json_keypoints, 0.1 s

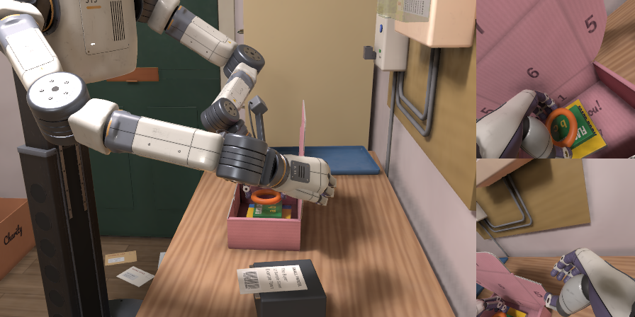R 685 -112 976, -31 76 -57, 93 36 -1, 30, tips 15 25 124, 21 69 125, 4 70 125, -13 70 121, -27 72 109. L 521 71 845, 3 1 -100, -93 -36 -3, 70, tips 15 -4 124, 21 -89 125, 4 -89 125, -12 -83 122, -26 -81 111. Base. Camera 976 -938 1331, -44 83 -34, 89 46 -2
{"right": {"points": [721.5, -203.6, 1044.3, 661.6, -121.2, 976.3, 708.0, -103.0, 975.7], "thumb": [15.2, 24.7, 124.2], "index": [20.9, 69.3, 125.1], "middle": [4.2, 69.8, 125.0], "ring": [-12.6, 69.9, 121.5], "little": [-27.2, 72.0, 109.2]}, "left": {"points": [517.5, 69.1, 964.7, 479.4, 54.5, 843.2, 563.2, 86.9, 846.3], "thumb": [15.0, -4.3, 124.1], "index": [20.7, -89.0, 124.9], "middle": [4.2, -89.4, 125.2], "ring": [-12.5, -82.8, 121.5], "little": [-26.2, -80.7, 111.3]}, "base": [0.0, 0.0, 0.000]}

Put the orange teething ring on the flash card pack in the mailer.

{"right": {"points": [721.4, -203.5, 1044.5, 661.4, -121.1, 976.4, 708.0, -102.8, 975.9], "thumb": [15.5, 25.0, 123.8], "index": [20.9, 69.7, 124.8], "middle": [4.1, 69.1, 125.0], "ring": [-12.6, 70.7, 121.5], "little": [-27.2, 71.8, 109.2]}, "left": {"points": [517.5, 69.1, 946.7, 486.3, 57.2, 825.5, 556.2, 84.3, 828.0], "thumb": [15.5, -18.2, 124.1], "index": [20.2, -82.3, 125.0], "middle": [4.8, -83.3, 124.9], "ring": [-12.4, -82.3, 121.5], "little": [-27.4, -84.9, 109.1]}, "base": [0.2, 0.1, 0.000]}
